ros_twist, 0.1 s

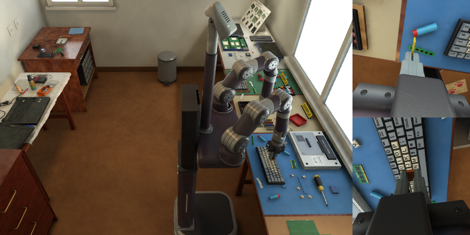R 365 11 105, 1 0 -100, -100 -1 -1, 13. L 348 290 120, 0 -1 -100, 1 -100 1, 2. Base. Camera -240 -1128 1435, 1 75 -66, 100 -1 0

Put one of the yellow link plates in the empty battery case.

right_twist: {linear: {x: 0.018, y: -0.008, z: -0.008}, angular: {x: 0.02, y: 0.03, z: 0.00}}
right_gripper: {position: 0.000}
left_twist: {linear: {x: 0.018, y: -0.008, z: -0.005}, angular: {x: 0.01, y: 0.02, z: 0.00}}
left_gripper: {position: 0.000}
cmd_vel: {linear: {x: 0.007, y: 0.071}, angular: {z: 0.00}}
